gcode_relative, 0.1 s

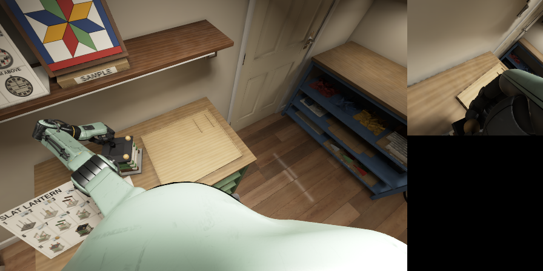R 703 308 189, 0 0 -100, 45 -89 0, 15, tips 19 39 148, 31 74 150, 8 72 149, -13 51 67. Base. Camera 97 -23 936, 52 -18 -83, -33 -95 0

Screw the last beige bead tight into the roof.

G91 G1 X0.5 Y-0.3 Z0.1 A0.0 B0.0 C0.9 S1.3
M100 (thumb) -0.5 -4.6 0.5
M100 (index) 0.5 3.0 0.6
M100 (middle) 0.0 2.5 0.5
